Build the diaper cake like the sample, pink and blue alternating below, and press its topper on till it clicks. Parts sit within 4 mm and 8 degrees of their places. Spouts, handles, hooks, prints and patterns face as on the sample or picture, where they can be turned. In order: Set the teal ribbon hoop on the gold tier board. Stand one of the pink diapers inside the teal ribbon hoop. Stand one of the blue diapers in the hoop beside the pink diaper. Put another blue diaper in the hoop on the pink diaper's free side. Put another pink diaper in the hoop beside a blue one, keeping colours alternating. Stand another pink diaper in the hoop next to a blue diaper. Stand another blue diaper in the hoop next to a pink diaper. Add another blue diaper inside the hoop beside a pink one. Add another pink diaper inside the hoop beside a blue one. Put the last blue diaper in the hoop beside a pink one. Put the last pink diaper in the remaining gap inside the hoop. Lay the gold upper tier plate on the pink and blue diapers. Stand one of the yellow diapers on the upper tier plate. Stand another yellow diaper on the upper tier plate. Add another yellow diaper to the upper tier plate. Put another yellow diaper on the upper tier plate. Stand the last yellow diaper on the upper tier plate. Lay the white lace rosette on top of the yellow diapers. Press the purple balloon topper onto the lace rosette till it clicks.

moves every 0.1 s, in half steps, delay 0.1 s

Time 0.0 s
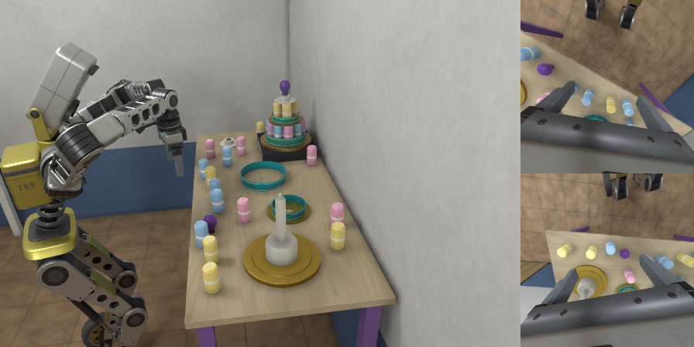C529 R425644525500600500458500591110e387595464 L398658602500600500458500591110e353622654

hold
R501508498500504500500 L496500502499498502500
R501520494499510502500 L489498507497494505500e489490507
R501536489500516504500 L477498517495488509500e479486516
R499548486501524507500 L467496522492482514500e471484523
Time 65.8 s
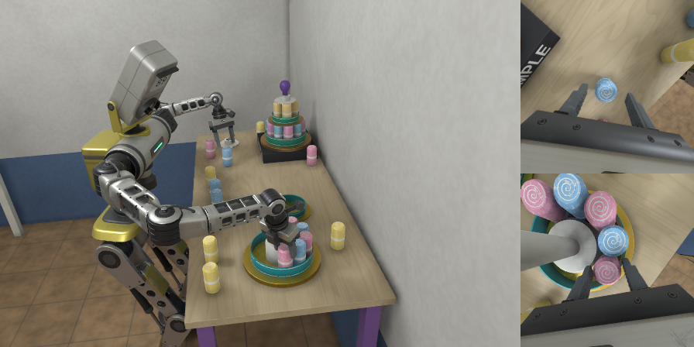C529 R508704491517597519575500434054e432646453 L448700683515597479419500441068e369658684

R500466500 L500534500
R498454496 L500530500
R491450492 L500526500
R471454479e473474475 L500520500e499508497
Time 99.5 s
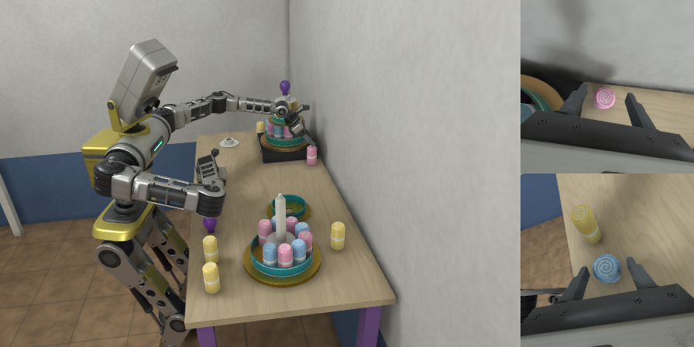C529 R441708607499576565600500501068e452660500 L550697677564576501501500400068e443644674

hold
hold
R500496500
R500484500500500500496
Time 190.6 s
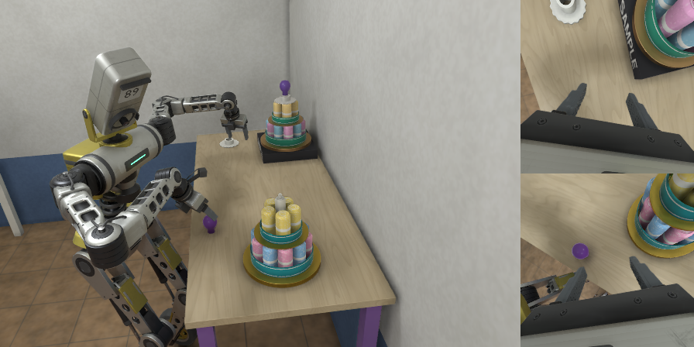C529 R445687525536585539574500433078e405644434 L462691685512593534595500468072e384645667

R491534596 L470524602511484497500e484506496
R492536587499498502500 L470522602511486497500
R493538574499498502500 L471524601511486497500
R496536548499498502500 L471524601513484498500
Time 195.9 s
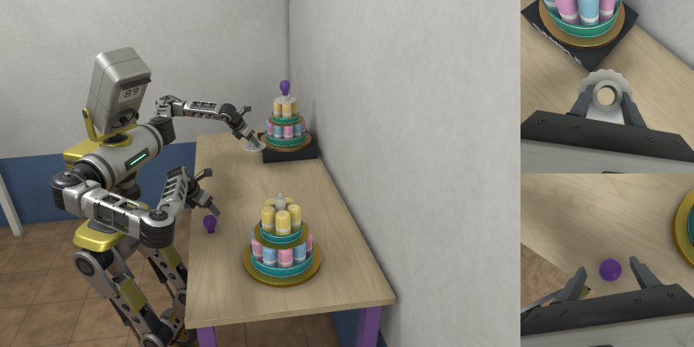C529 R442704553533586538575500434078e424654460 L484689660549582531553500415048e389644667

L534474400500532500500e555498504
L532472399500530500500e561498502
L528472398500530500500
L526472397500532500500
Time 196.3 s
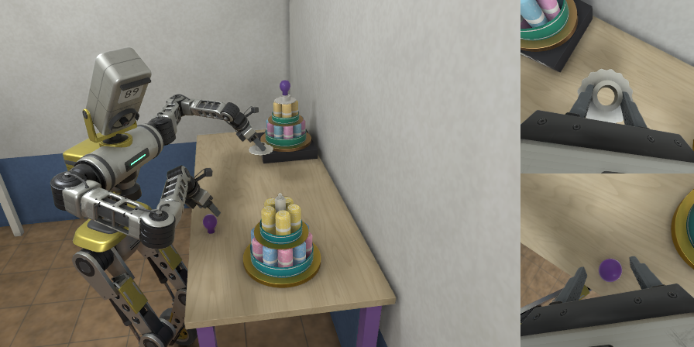C529 R442704553533586538575500434078e424654460 L491683638555582518531500405048e402644668

L523474398500532500500
L521474397498530499500
L518472395498530499500
L515472396500532500500
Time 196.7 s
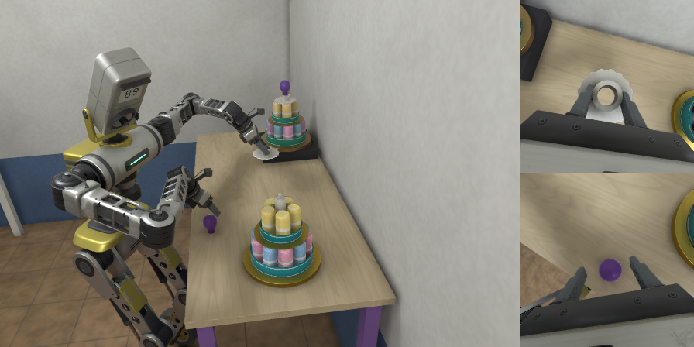C529 R442704553533586538575500434078e424654460 L497677615557582505508500400048e417642666

L514472395500532500500
L512474394500532500500
L511474396500532500500
L511472396498530499500e570484454
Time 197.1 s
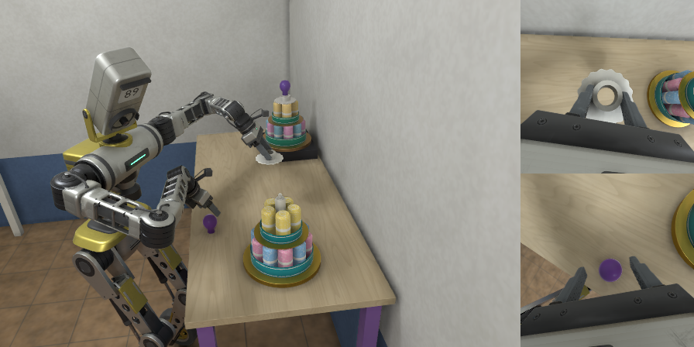C529 R442704553533586538575500434078e424654460 L500671592557582491484501401048e435640659

L509472395497530501500e568480449
L508472397500532500500e564478444
L508474397500532500500e560476440
L509472395500530500500e557478436
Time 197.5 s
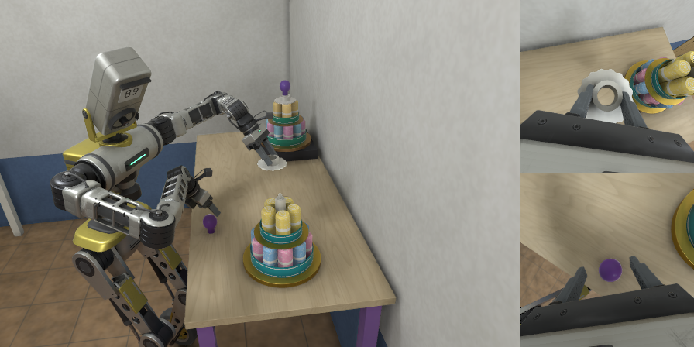C529 R442704553533586538575500434078e424654460 L502665569553582478461500408048e450635648

L509472395498530499500
L508472397498532499500
L508472397500532500500
L506474396500532500500
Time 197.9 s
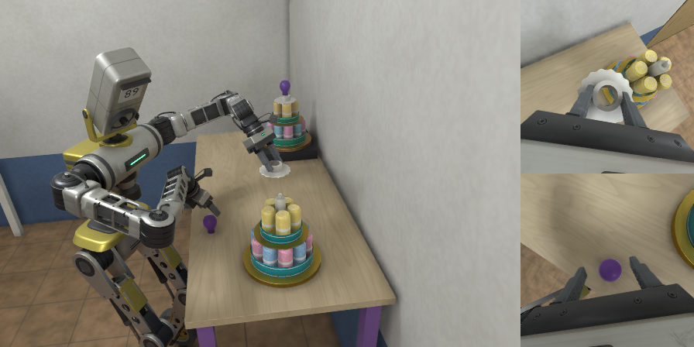C529 R442704553533586538575500434078e424654460 L504659545546582466440500420048e462631632

L506474396498530499500
L507476398498530499500
L508480405498528499500
L505488418498524499500
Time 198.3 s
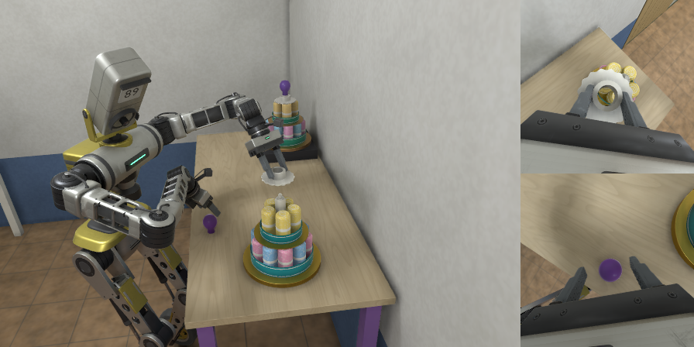C529 R442704553533586538575500434078e424654460 L505653522536582456423500436048e470628614

L503502442500518500500
L503514467500512500500
L502520488
L501520498
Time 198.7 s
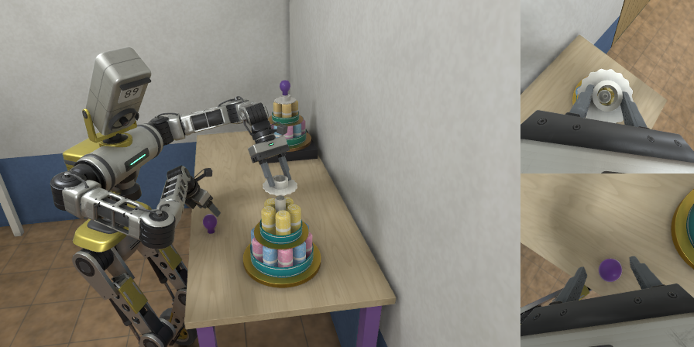C529 R442704553533586538575500434078e424654460 L506653509529582451414500448048e472629603

L500512500
hold
hold
L497508501
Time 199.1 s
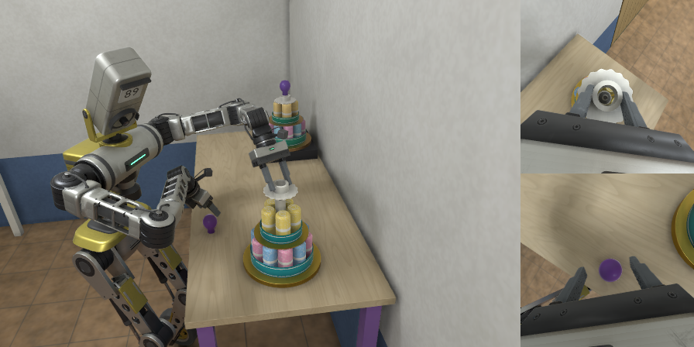C529 R442704553533586538575500434078e424654460 L506656508529582451414500448048e472630603

L496518502
L498524503e500504509
L499528502
L500534500
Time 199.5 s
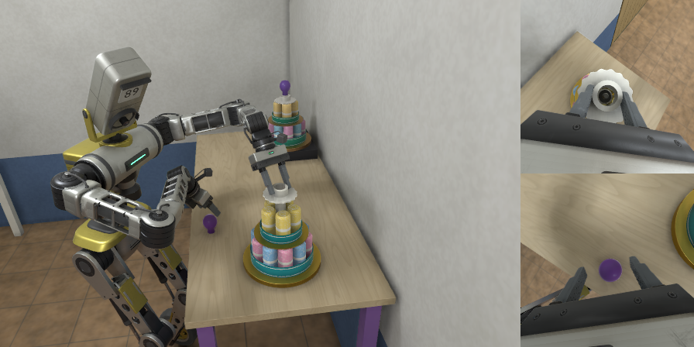C529 R442704553533586538575500434078e424654460 L506660509529582451414500448048e472631604

L500540500
L500534500
L500526500
L500518500
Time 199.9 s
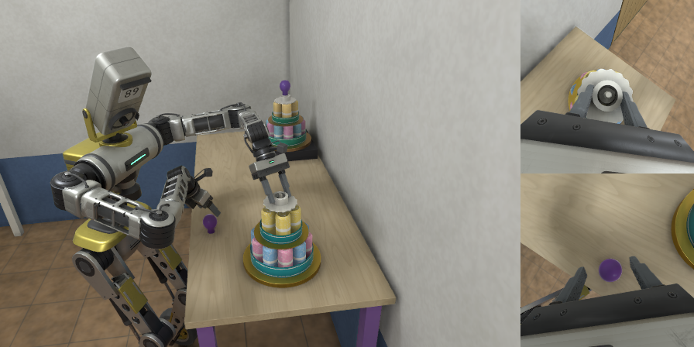C529 R442704553533586538575500434078e424654460 L506667509529582451414500448048e473634605

L500512500
L500506500
hold
hold
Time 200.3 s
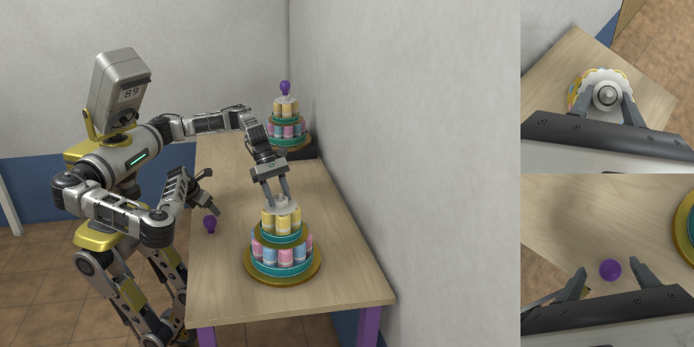C529 R442704553533586538575500434078e424654460 L506670509529582451414500448048e473636605

R500516500 L500500500500500500514
R500532500 L500496500
R500542500 L500482500
R499546502 L500466500
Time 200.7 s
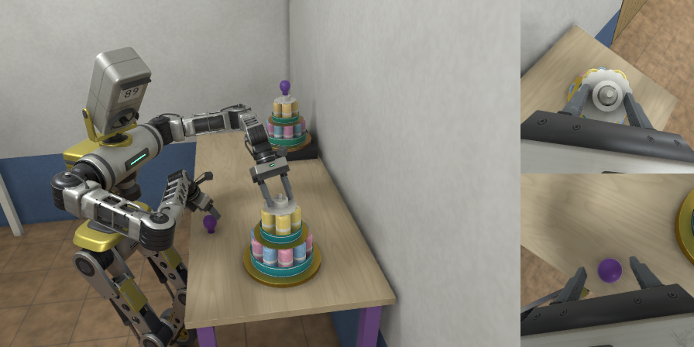C529 R442708553533586538575500434078e423656460 L506669509529582451414500448062e473636605

R499544502 L503458506
R500538500 L508458518
R500528500499500502500 L518472545
R500520500499500502460 L530488570
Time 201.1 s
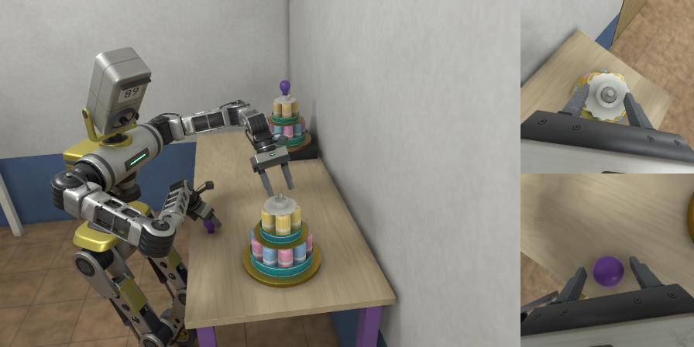C529 R442718553533587538575500434078e422662461 L507660512529582451414500449062e472632606

R500512500500500500460 L536504587
R500500500500500500460 L540514596
R500484500498500499490 L541518599
R503466499498500499490 L542522597
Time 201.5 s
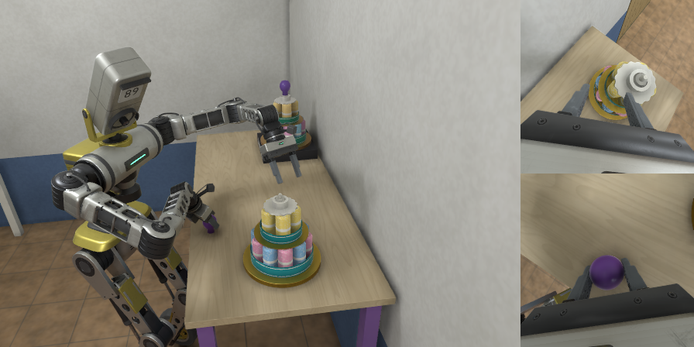C529 R442719553532587537575500434050e422664461 L515662531529582451414500448062e469635619

R511446493500500500490 L540520596501500498500
R525432484e505450482 L538520591e471508550
R544426472 L533516576
R557424464 L524512559
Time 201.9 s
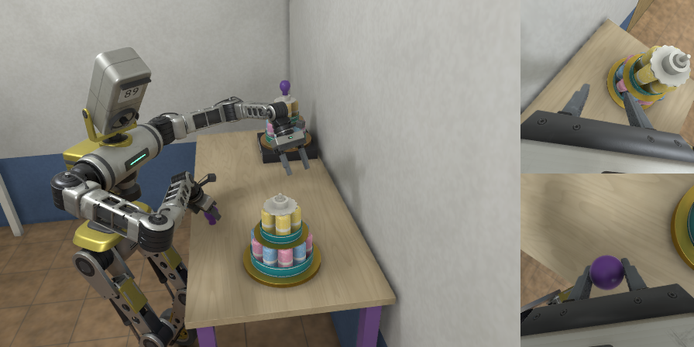C529 R446706551533587537575500434050e423657459 L524666552530582451414501449062e463638632

R564426456 L517510539
R567430455 L510506524
R570432454 L506502510
R570432454
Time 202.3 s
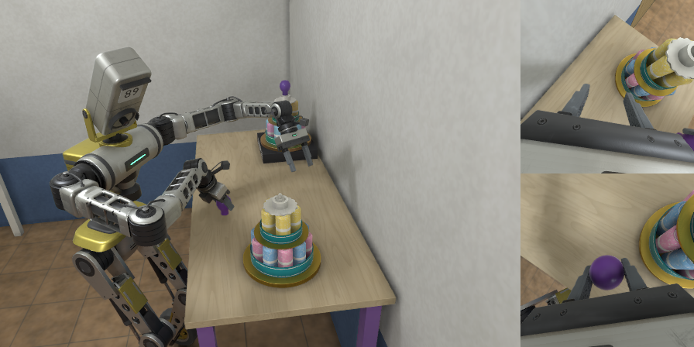C529 R460690541533587537575500434050e421646453 L527668560530582451414500449062e461639636

R570432454 L500500500
R570432454
R569432456
R569432456
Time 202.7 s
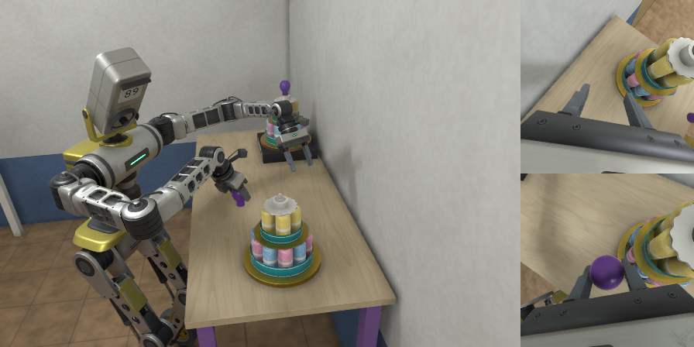C529 R476675531532587537575500434050e420639450 L527668560530582451414501449062e460639636

R570434454
R570434454
R570432454
R569434456
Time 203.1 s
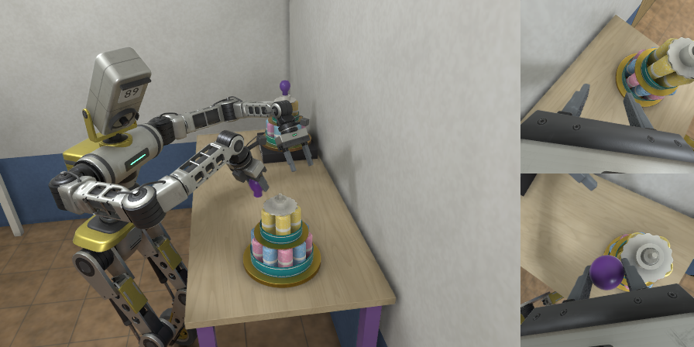C529 R491660521532587538575500434050e421633453 L527668560530582451414501448062e460639636

R565442459
R557456464
R541480473
R526500483
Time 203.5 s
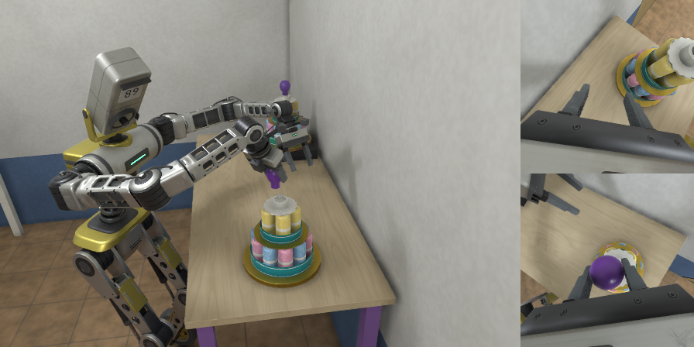C529 R504649513532587538576500434050e425626463 L527668560530582451414501448062e461639636

R512514491
R504518498
R501512498
hold
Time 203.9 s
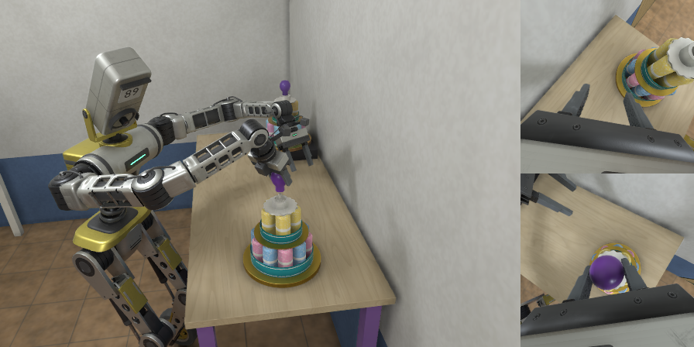C529 R506651511533587537575500434050e425627464 L527668560530582451414501449062e461639636

hold
hold
R500504500
R500508500
R501510498
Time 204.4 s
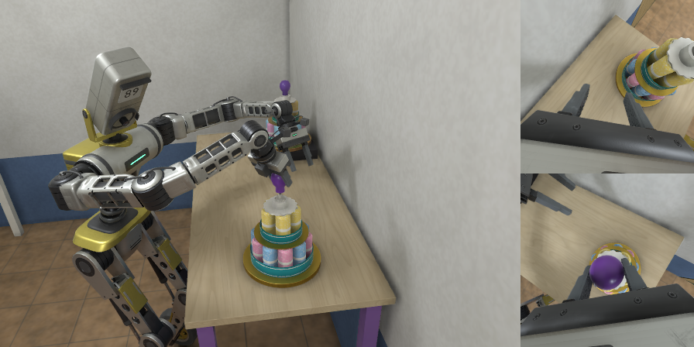C529 R506652511533587537575500434050e425627464 L527668560530582451414501449062e461639636

R501510498
R501512498
R500512500502500501500
R500512500
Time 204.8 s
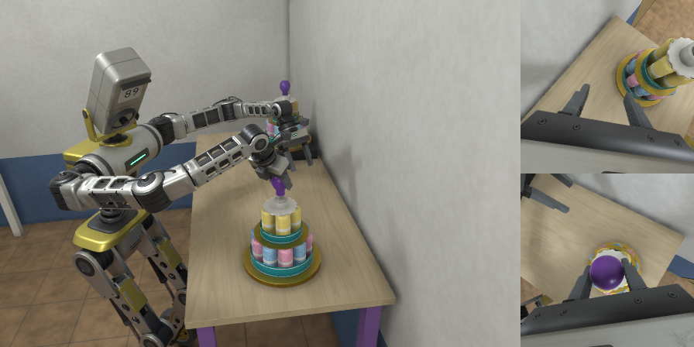C529 R507655511533587537575500434050e425628463 L527668560530582451414501449062e461639636

R500510500
R501512498
R501514498499500502500
R501512498
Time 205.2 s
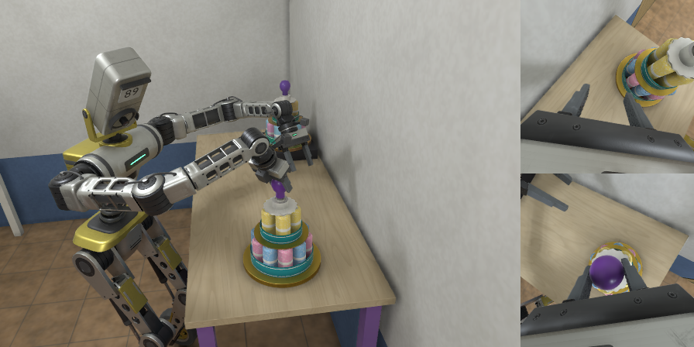C529 R507657511532587538575501434050e425630463 L527668560530582451414501449062e460639636

R500512500
R501508498
R501508498
hold
hold
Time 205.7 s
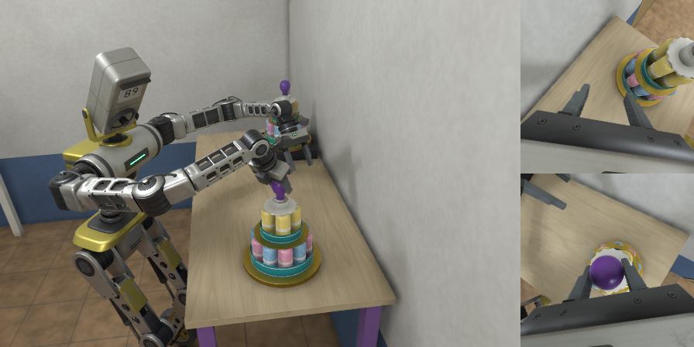C529 R506658511532587538575501434050e425631463 L527668560530582451414501449062e460639636

R501512498
R501518498
R501522498
R501526498
R501530498
